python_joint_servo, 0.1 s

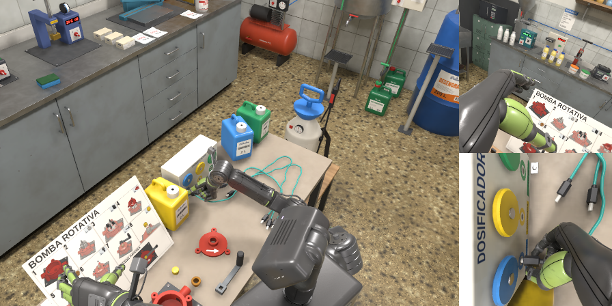R joints 56 24 -40 80 41 -88 140, 651 -149 58, 51 64 -57, 6 -69 -72, 8, tips 14 31 124, 16 65 125, 7 43 70, -10 41 61, -22 40 55. L joints 30 87 37 144 75 -101 117, 336 340 405, 79 -33 -52, -48 -86 -18, 96, tips 15 12 123, 21 -106 124, 4 -106 125, -13 -107 122, -28 -104 102. Torso joints 350. Base. Camera -193 432 1180, 55 -50 -66, -64 -76 4
right.servo_j([0.977, 0.418, -0.694, 1.396, 0.712, -1.530, 2.450])
right.gripper.move(0.008)
right.move_thumb(0.014, 0.031, 0.124)
right.move_index(0.016, 0.065, 0.125)
right.move_middle(0.007, 0.043, 0.070)
right.move_ring(-0.010, 0.041, 0.061)
right.move_little(-0.022, 0.040, 0.055)
left.servo_j([0.520, 1.513, 0.647, 2.506, 1.317, -1.756, 2.045])
left.gripper.move(0.096)
left.move_thumb(0.015, 0.012, 0.123)
left.move_index(0.021, -0.106, 0.124)
left.move_middle(0.004, -0.106, 0.125)
left.move_ring(-0.013, -0.107, 0.122)
left.move_little(-0.028, -0.104, 0.102)
torso.move(0.350)
base.move(0.000, 0.000, 0.000)

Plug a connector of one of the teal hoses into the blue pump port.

right.servo_j([0.954, 0.445, -0.697, 1.454, 0.720, -1.542, 2.475])
right.gripper.move(0.016)
right.move_thumb(0.016, 0.025, 0.125)
right.move_index(0.015, 0.067, 0.125)
right.move_middle(0.007, 0.043, 0.071)
right.move_ring(-0.010, 0.041, 0.064)
right.move_little(-0.022, 0.040, 0.057)
base.move(0.000, 0.000, -0.001)
